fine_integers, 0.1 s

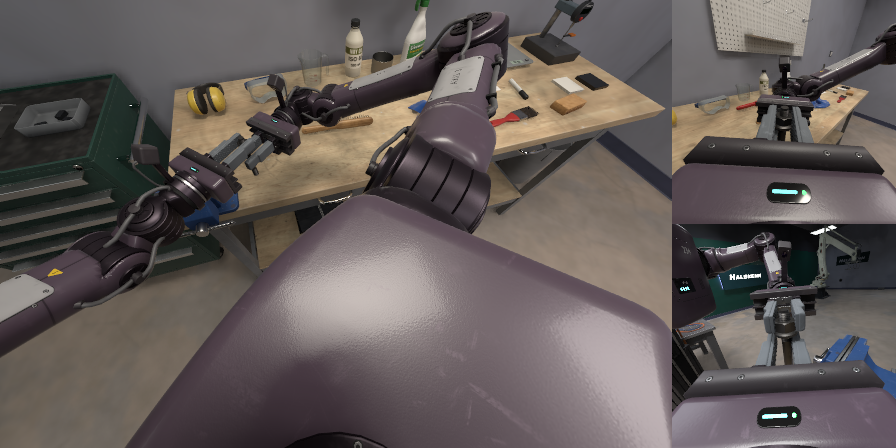R 414 -275 216, 4 100 0, 100 -4 0, 20. L 417 -287 249, -4 -100 0, -100 4 0, 21. Camera 86 -62 560, 23 -43 -87, -88 -47 0
41403,-27475,21635,-12374,-11911,-12377,1982,41726,-28699,24929,11849,-12242,11810,2127

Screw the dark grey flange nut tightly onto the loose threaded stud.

41416,-25282,21607,-12362,-11899,-12348,1922,41867,-28736,24965,11837,-12234,11854,0
